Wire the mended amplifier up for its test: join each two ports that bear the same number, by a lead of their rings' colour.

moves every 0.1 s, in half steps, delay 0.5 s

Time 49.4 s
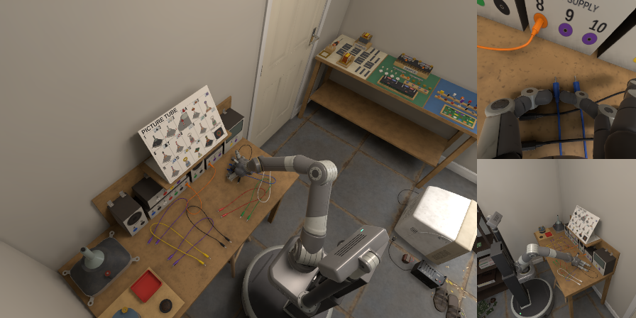C554 R514864495445576535542489590010t500481657i530625657m500515660r470625657e611750420

Rt500513491i500494505m500473482r500493506
Rt500519485i500493506m500465472r500493506
Ri500492506m500466473r500492506
Rt500522484i500492506m500466473r500492506
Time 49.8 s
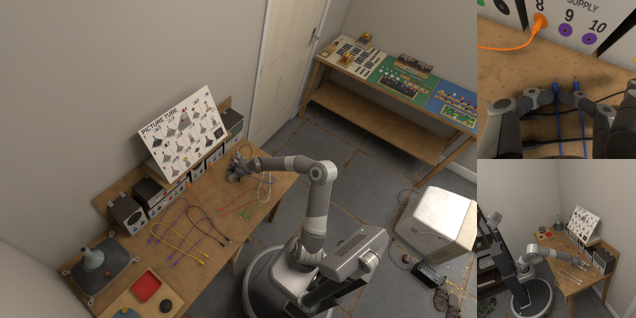C554 R514864495445576535542489590006t500484658i530625657m500513660r470625657e610750420

Ri500492506r500492506
Ri500492505r500492506
Ri500492505m500466473
Ri500508494r500507494
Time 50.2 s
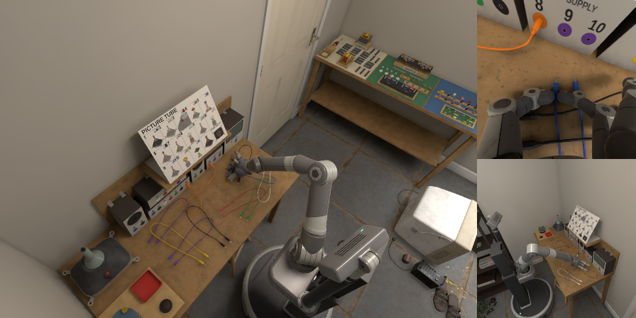C554 R514864495446576535542488590004t500484658i530619662m500512659r470621660e610750420

Ri500518487r500513488
Ri500517487r500516485
Ri500510492r500507493
Rr500498502
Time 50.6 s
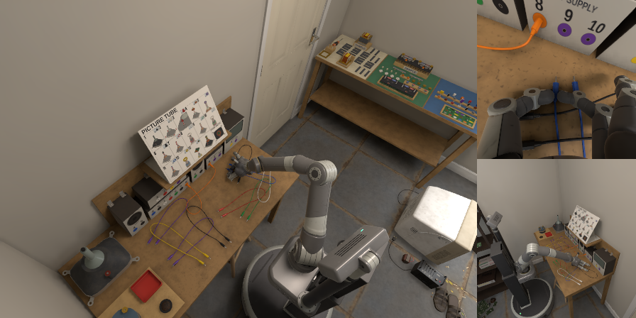C554 R514863495446576536542487590004t500484658i530609669m500511660r470618662e610749419

Rr500494506
hold
hold
hold
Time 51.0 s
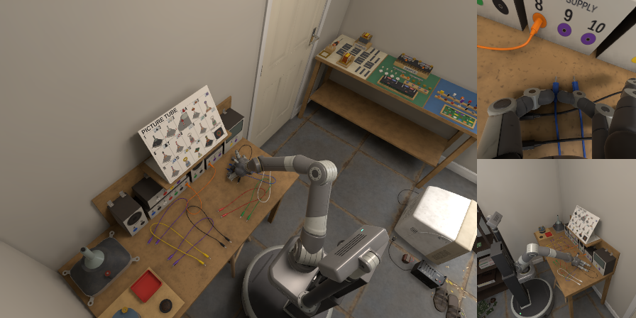C554 R514863495446576535542488590004t500484658i530624658m500511660r470632650e610750420

hold
R501500499
R506490497
R511474498
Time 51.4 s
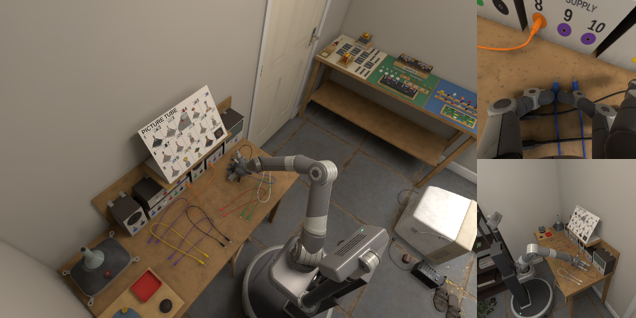C554 R514863495445576535542488590004t500484658i530626656m500511660r470624658e611750420

R516456496501500501500
R520440495501502504500
R524426494503502506500
R529412496503502506500
R530402497504504507500
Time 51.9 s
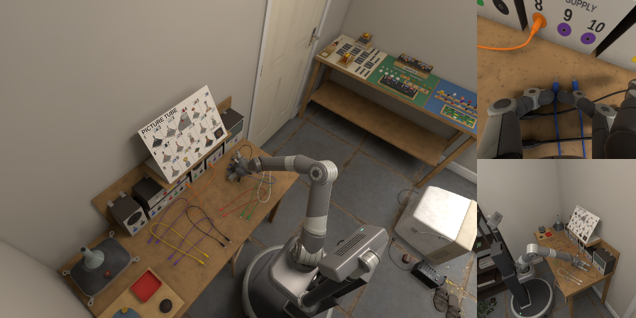C554 R515863495446576535542489590004t500484658i530626656m500511660r470623659e611749419

R531396496505504509500
R531394496505502512500
R531394499505502512500
R531392499505504512500
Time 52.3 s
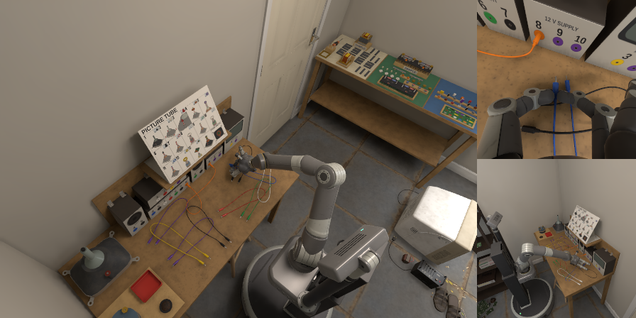C554 R519850494444574537543488589004t500484658i530626656m500511660r470623659e618744412

R530392497507504510500
R527400497507502510500e543498458
R516434496502500509500e560518494
R510466499e570536526
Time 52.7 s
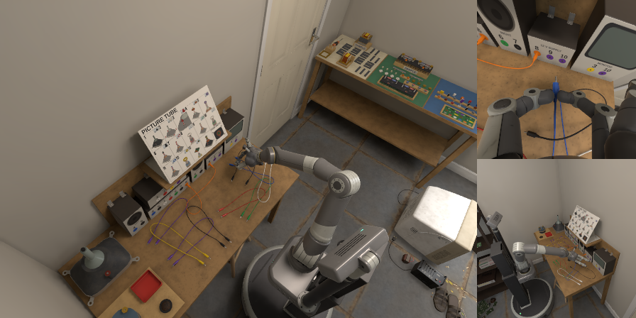C554 R526827493441569541547488588004t500484658i530626656m500511660r470623659e627738398

R507478505501500504500e569544537
R506478503e554538529
R504480502503502503500e539530521
R504482502e530524515
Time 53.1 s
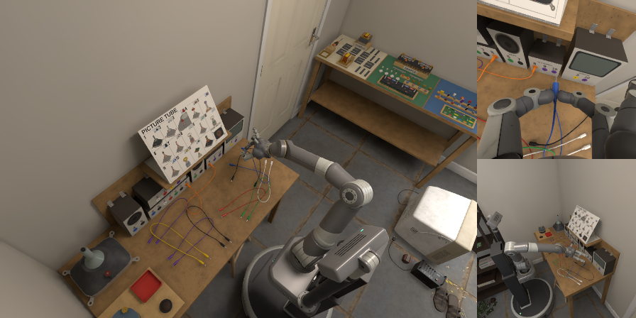C554 R532807493438564546550487586004t500484658i530626656m500511660r470623659e635736386

R506482500501500501500e525520512
R506480500501500501500e522518509
R504482499501500501500e521518508
R504482499500500503500e518516508
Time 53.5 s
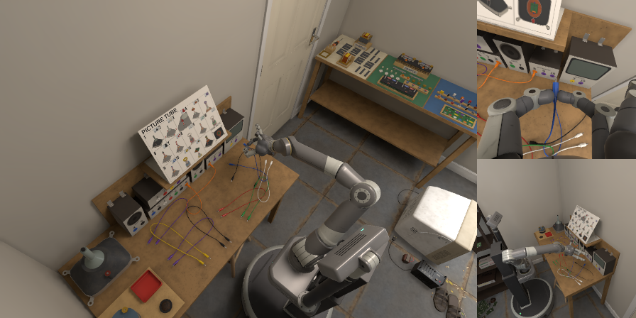C554 R534798493436560547551488585004t500484658i530626655m500511660r470623659e648743391

R506482500500502503500e517516506
R510464499503502503500e528526513
R520428498507502507500e544544519
R530402500507504510500e547550519
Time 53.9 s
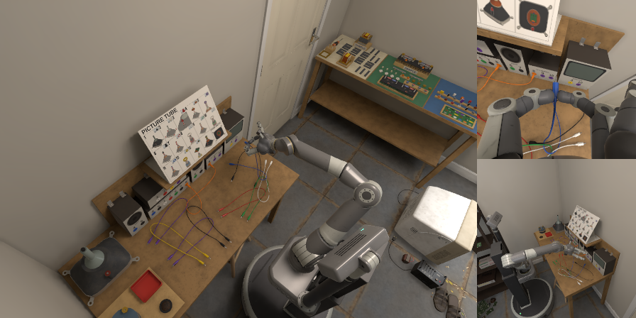C554 R535794493435559548552487585004t500484658i530626655m500511660r470623659e654748394

R531394499507504510500e535542514
R528394498508504512500e522528509
R528392498509504510500e515516505
R530392497509502510500e508508503
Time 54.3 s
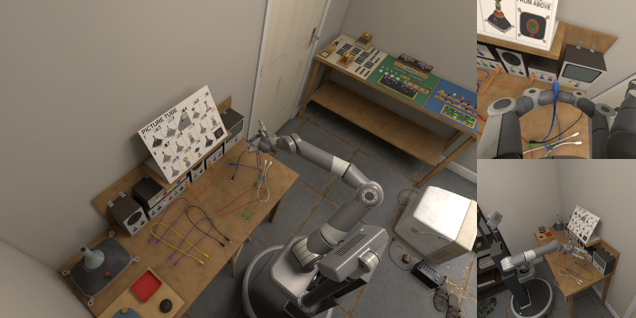C554 R537788493434557550553487584004t500484658i530626655m500511660r470623659e659753396

R526392495508502512500e504516516
R527394497508504509500e498516521
R526394498508504509500e491500511
R523392495509502510500
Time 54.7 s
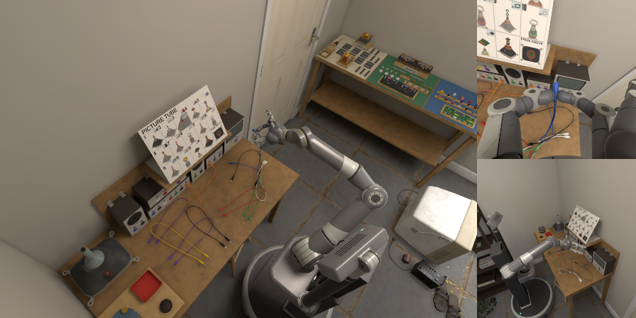C554 R543765492432548555556487582004t500484658i530626655m500511660r470623659e667761399

R519392494509502510500
R513392493508504509500
R502390487508504509500
R480398481507500507500
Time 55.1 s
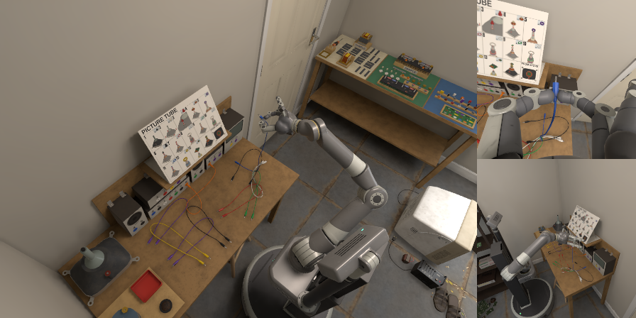C554 R550741492430540559559486579004t500484658i530626655m500511660r470623659e668764402

R452414474504494504500e443462512
R426434467501488501500e437468520
R411456462501484501500e440474520
R406474459501480501500e446480515
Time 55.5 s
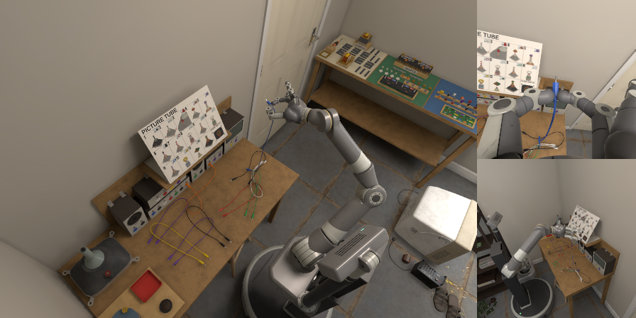C554 R554720491428532562561486578004t500484658i530626655m500511660r470623659e663759401

R403488456501478501500e451486518
R403494453501478501500e455494525
R404502455500478500500
R410504458500480500500
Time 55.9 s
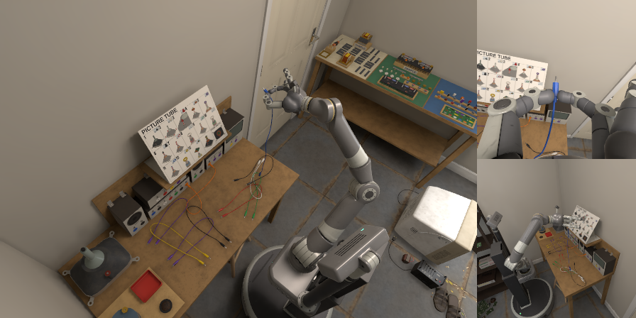C554 R545698485425527560559486580004t500484658i530626655m500511660r470623659e651750402

R420506463500482503500
R433504469500486503500
R450504478500488500500
R463502480500490500500
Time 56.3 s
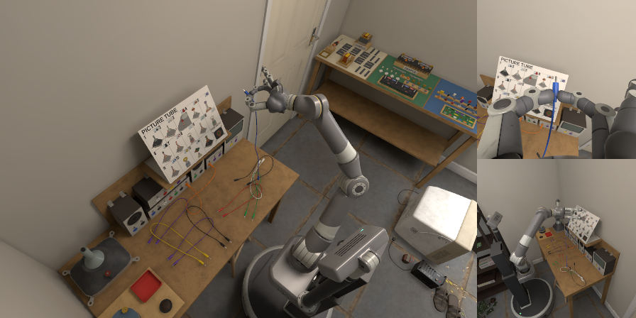C554 R523694475416527547545486588004t500484658i530626655m500511660r470623658e639747406

R475502488
R488500492501498501500
hold
hold
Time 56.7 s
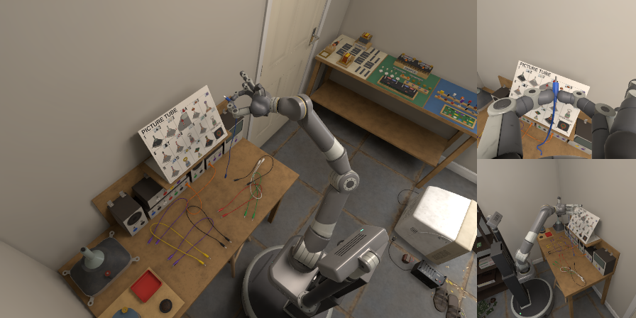C554 R505695466410526536533486593004t500484658i530626655m500511660r470623658e630746411

hold
hold
hold
hold
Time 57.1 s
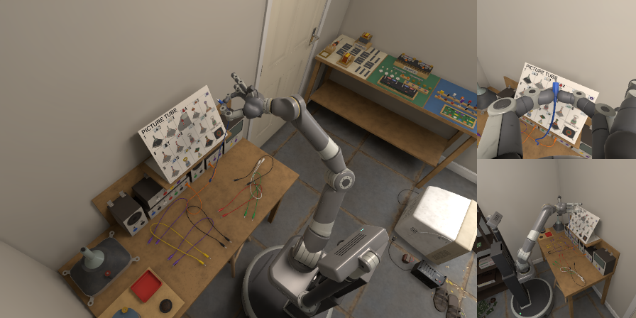C554 R499695463409526532529486595004t500484658i530626655m500511660r470623658e626746412

hold
hold
hold
hold
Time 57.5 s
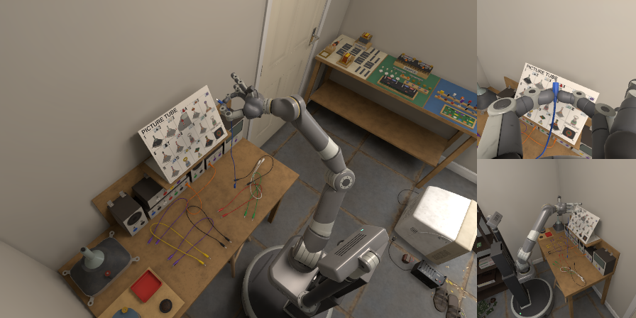C554 R499695463409526531529486595004t500484658i530626655m500511660r470623658e626746412

hold
hold
hold
hold
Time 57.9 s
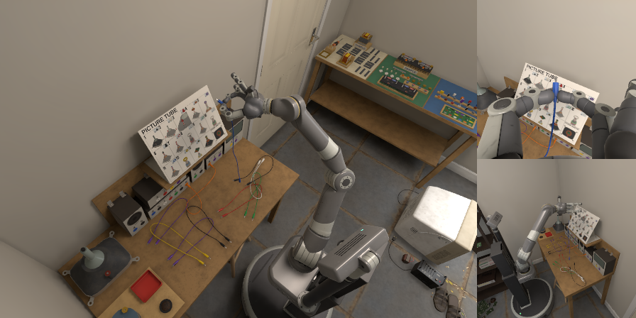C554 R499695463409526531529486595004t500484658i530626655m500511660r470623658e626746412

hold
hold
hold
hold
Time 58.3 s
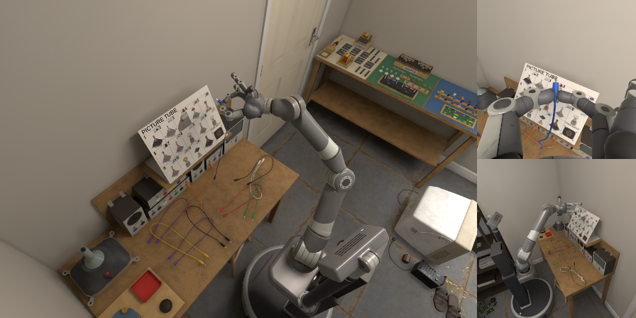C554 R499695463409526531529486595004t500484658i530626655m500511660r470623658e626746412

hold
hold
hold
hold
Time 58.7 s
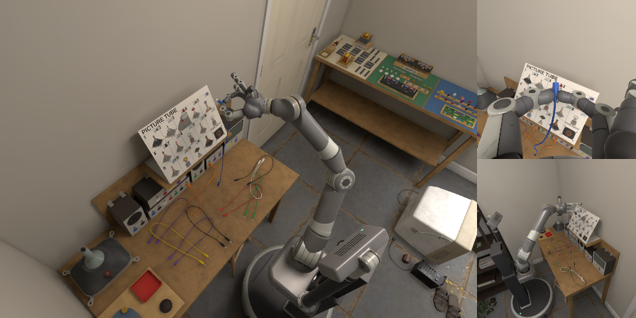C554 R499695463409526531529486595004t500484658i530626655m500511660r470623658e626746412

hold
hold
hold
hold
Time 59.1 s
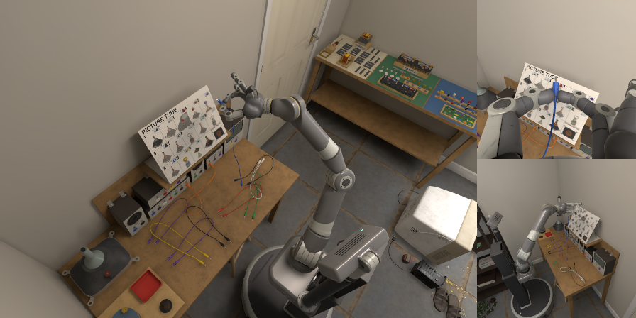C554 R499695463409526531529486595004t500484658i530626655m500511660r470623658e626746412

hold
hold
hold
hold
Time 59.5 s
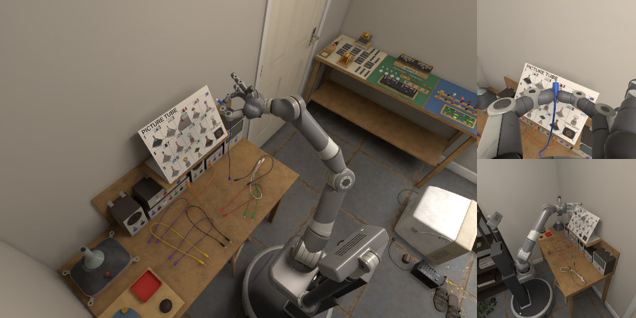C554 R499695463409526531529486595004t500484658i530626655m500511660r470623658e626746412

hold
hold
hold
hold
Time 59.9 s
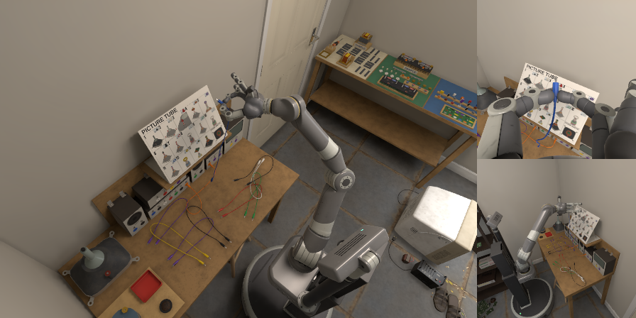C554 R499695463409526531529486595004t500484658i530626655m500511660r470623658e626746412

hold
hold
hold
hold
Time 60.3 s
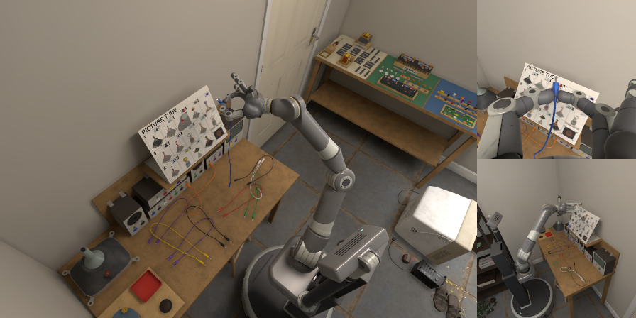C554 R499695463409526531529486595004t500484658i530626655m500511660r470623658e626746412

hold
hold
hold
hold
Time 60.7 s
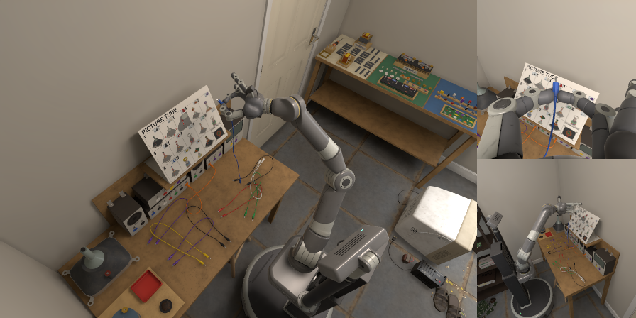C554 R499695463409526531529486595004t500484658i530626655m500511660r470623658e626746412

hold
hold
hold
hold
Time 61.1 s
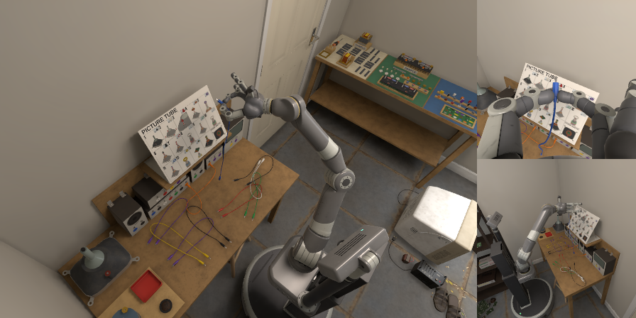C554 R499695463409526531529486595004t500484658i530626655m500511660r470624658e626746412

hold
hold
hold
hold
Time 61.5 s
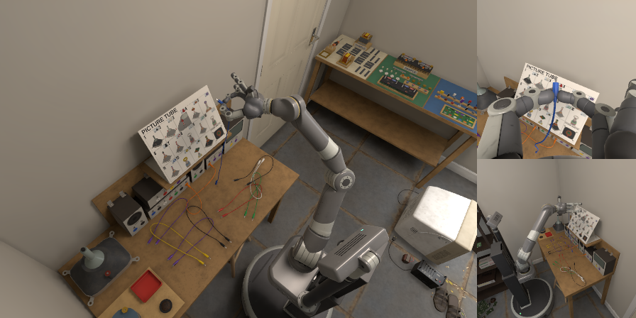C554 R499695463409526531529486595004t500484658i530626655m500511660r470624658e626746412

hold
hold
hold
hold
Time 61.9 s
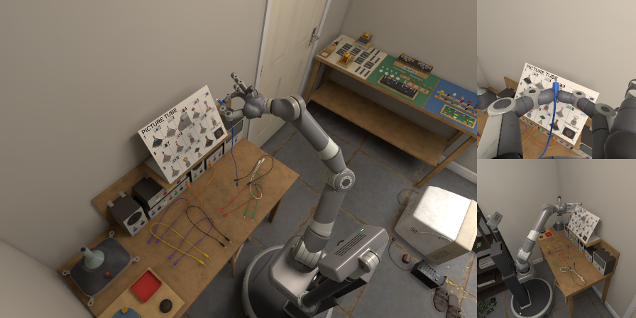C554 R499695463409526531529486595004t500484658i530626655m500511660r470624658e626746412

hold
hold
hold
hold
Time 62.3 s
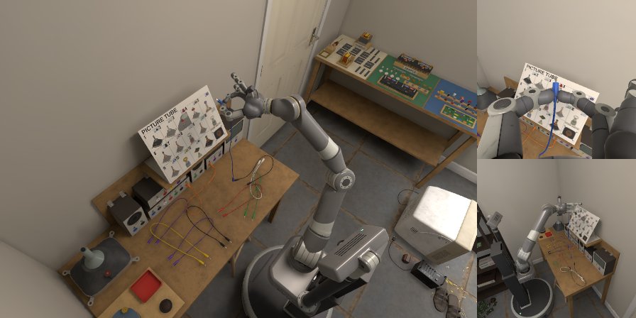C554 R499695463409526531529486595004t500484658i530626655m500511660r470624658e626746412

hold
hold
hold
hold
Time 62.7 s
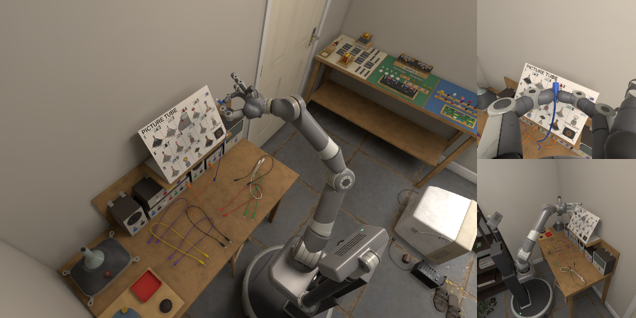C554 R499695463409526531529486595004t500484658i530626655m500511660r470624658e626746412

hold
hold
hold
hold
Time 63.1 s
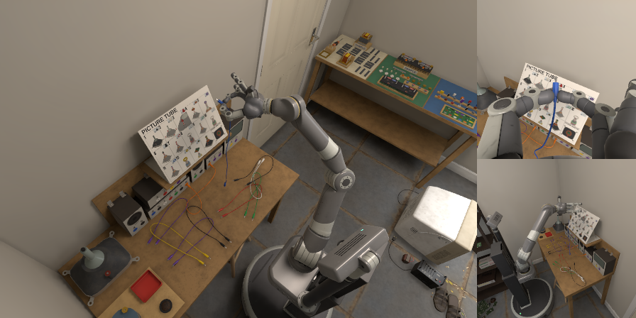C554 R499695463409526531529486595004t500484658i530626655m500511660r470624658e626746412

hold
hold
hold
hold
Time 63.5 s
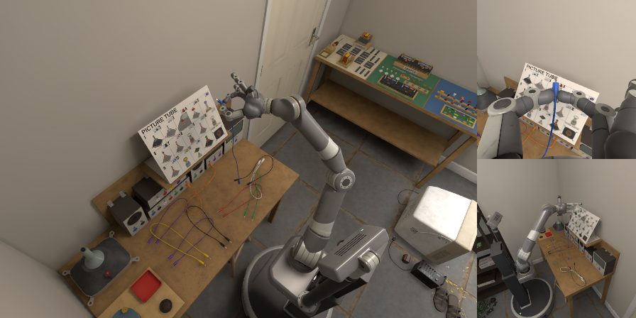C554 R499695463409526531529486595004t500484658i530626655m500511660r470624658e626746412

hold
Re495504510
Re492512521
Re490516525
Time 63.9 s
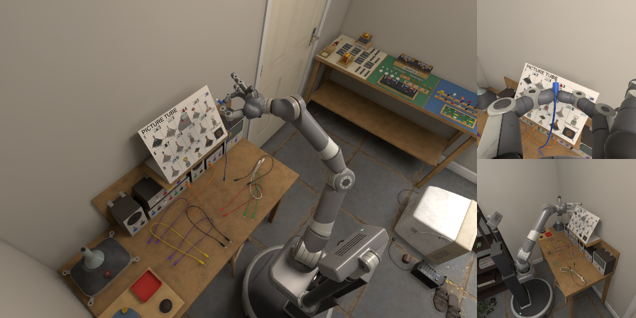C554 R499695463409526531529486595004t500484658i530626655m500511660r470624658e626746412

Re489516526
Re489516526
Re486516526
R499508501
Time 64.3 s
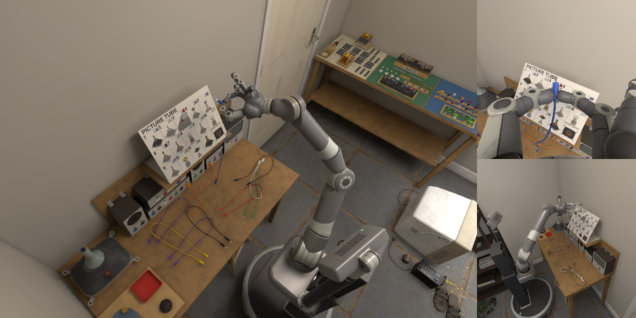C554 R499695463409526532529486595004t500484658i530626655m500511660r470624658e626747413

R500516500
R501530499
R501542499e525524518
R500540500
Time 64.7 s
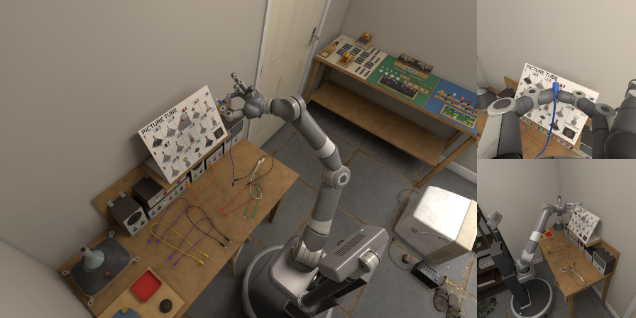C554 R499695463409526531529486595004t500484658i530626655m500511660r470624658e624751418

R499530501
R500522500
R500518500499498499500
R500514500
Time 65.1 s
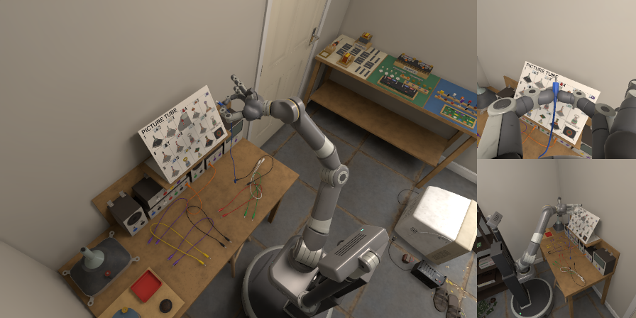C554 R499699463409526532529486595004t500484658i530626655m500511660r470624658e626754421

R500512500
R501514499
R501514499
R500512500
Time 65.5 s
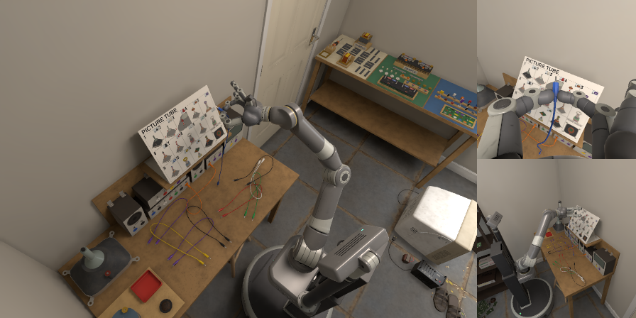C554 R499706463409526532529486595004t500484658i530626655m500511660r470624658e630758424

R499512499
R500514500
R500514500
R496512493
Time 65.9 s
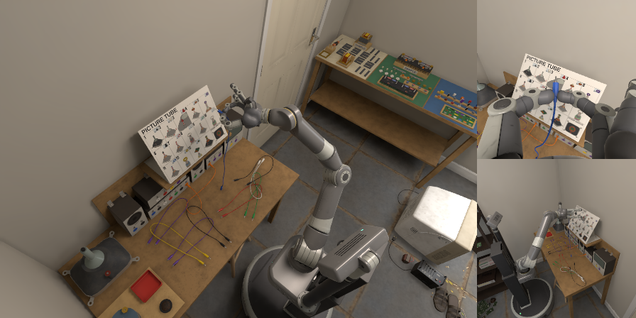C554 R499709463409526531528486595004t500484658i530626655m500511660r470624658e632760425

R489512483500502500500
R476518471499504499500
R461532460499506496500
R448544452497506494500e488480487
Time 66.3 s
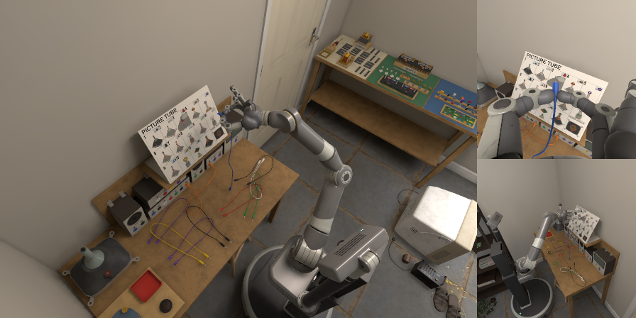C554 R499712463409526531528486595004t500484658i530626655m500511660r470624658e633761426

R444550448495508494500e481476485
R443554449493510493500e474468478
R441554445495510491500
R441556445496508493500
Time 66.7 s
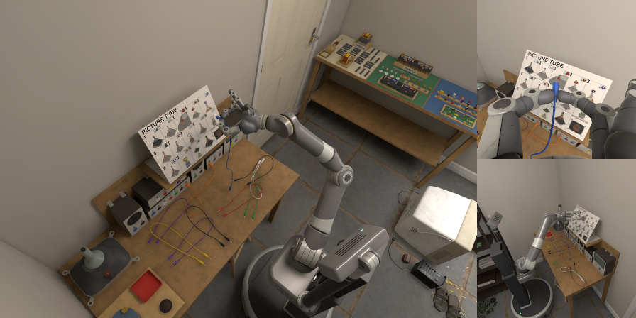C554 R497715459409527532529487595004t500484658i530626655m500511660r470624658e634760425

R443556447496508496500
R448558450497508497500
R451562447497504497500
R454568450497504497500e468482483
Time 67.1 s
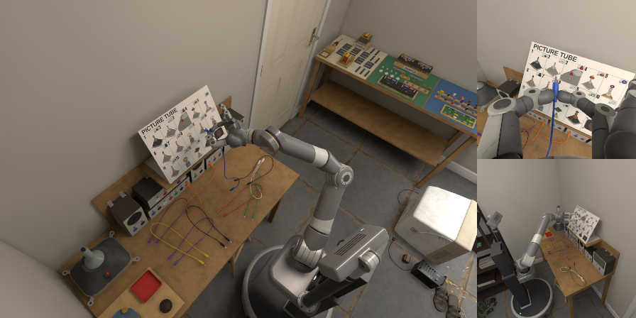C554 R485726449413532536535489593004t500484658i530626655m500511660r470624658e630754421

R458572454499506496500
R460574453497508494500
R461572452495508494500
R462572456493510493500
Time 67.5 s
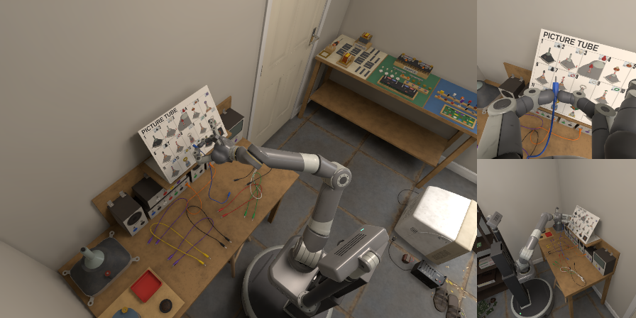C554 R472739437417537541540490591004t500484658i530626655m500511660r470624658e623747414

R462574459493510493500e442482472
R461574457493510493500e437488479
R461576460492510491500e433490477
R461572457492510491500e433492474
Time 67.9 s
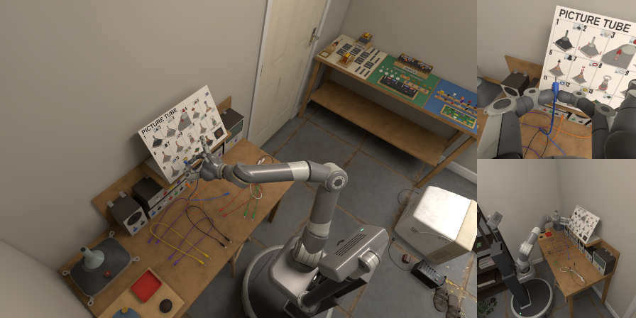C554 R463755426420540544544490589004t500484658i530626655m500511660r470624658e615742408

R462570459492508491500e431500481
R462570462492508491500e429510497
R461572463490508493500e423528519
R458572463490508493500e420534522
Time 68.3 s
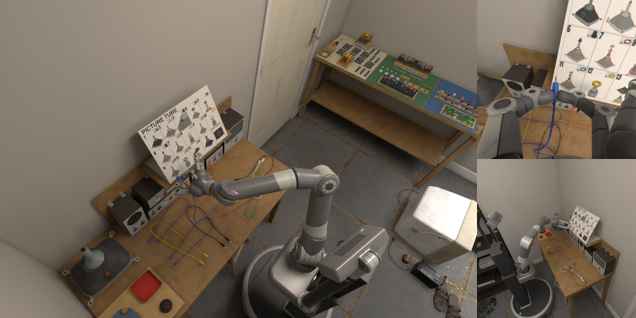C554 R454772417426546548551492586004t500484658i530626655m500511660r470624658e603737402

R458574463490508493500e419534512
R456574461490506493500
R456574461492506491500
R455574463492506491500
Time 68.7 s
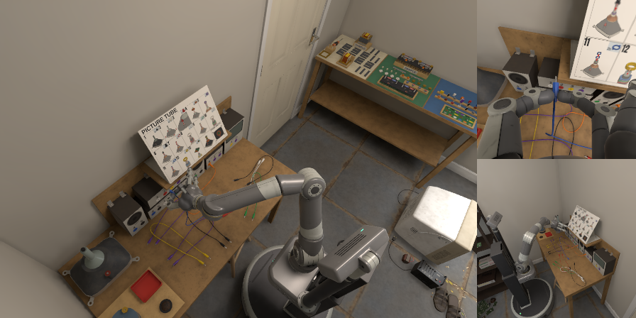C554 R447786409432553550556494583004t500484658i530626655m500511660r470624658e587737398

R452572463490504493500
R452572465489504494500
R453574467490504493500e429554497
R450574467492502494500e429558494
